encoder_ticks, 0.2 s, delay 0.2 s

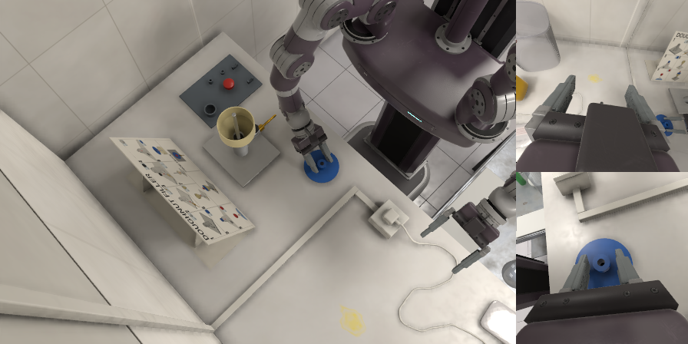R joints 11 62 74 52 94 46 -12, 295 -74 37, 9 71 -70, 99 -12 0, 48. L joints 60 4 56 121 -66 -59 -1, 348 334 350, 84 -10 -53, -12 -99 0, 94. Torso joints 868. Base. Camera 758 218 1506, -19 -26 -95, -73 69 -4
2177,2757,2892,2641,3118,2566,1912,48,2726,2094,2684,3428,1298,1379,2034,94,868,0,0,2048

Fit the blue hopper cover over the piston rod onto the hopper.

2177,2762,2892,2637,3121,2565,1910,8,2726,2094,2684,3428,1298,1379,2034,94,868,0,0,2048
